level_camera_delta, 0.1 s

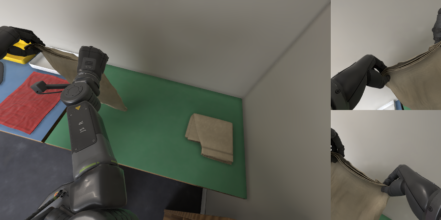R -217 386 435, -18 68 71, 7 -71 70, 0, tips 13 37 126, 17 52 126, 5 51 126, -13 47 122, -27 49 109. L -412 386 481, 34 70 63, -24 71 -66, 1, tips 16 -42 122, 21 -58 126, 3 -57 125, -13 -51 121, -28 -53 109. Base. Camera 885, 9 84 54, 99 -11 0

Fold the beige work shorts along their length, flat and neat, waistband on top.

R503505509499500500500t504529488i502485494m500492496r500500500l500500500 L502505509499500500499t502484493i500512496m501506497r500500500l500500500 B500500500
